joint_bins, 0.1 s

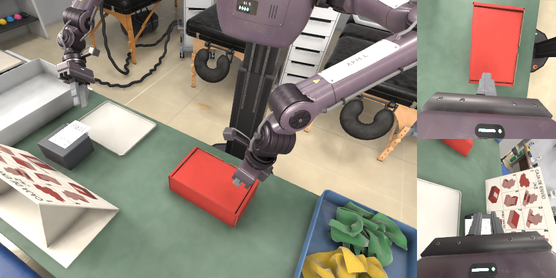R joints 45 95 -84 94 -4 33 4, 474 -441 961, 61 53 -58, 71 -4 70, 20. L joints 97 32 -121 89 -51 16 51, 513 114 928, -3 -25 -97, -99 14 0, 0. Torso joints 809. Base. Camera 927 169 1508, -65 -24 -72, -40 91 6

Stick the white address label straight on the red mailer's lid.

127 127 127 120 136 135 129 47 128 128 128 128 128 128 128 0 128 128 128 128
